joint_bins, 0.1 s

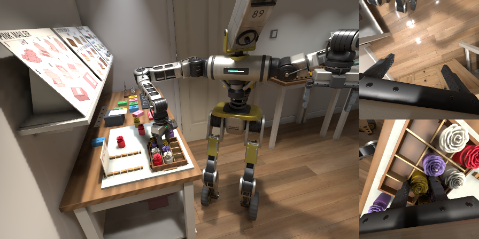R joints 83 64 -99 112 81 -77 148, 393 -283 61, 0 0 -100, 99 -15 0, 47. L joints -14 112 34 118 -63 96 -141, 330 331 303, 0 0 -100, 0 100 0, 110. Torso joints 406. Base. Camera 1065 116 597, -81 -37 -46, -38 92 -7

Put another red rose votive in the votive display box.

136 131 128 131 134 122 127 110 128 128 128 127 129 128 128 255 127 128 128 128
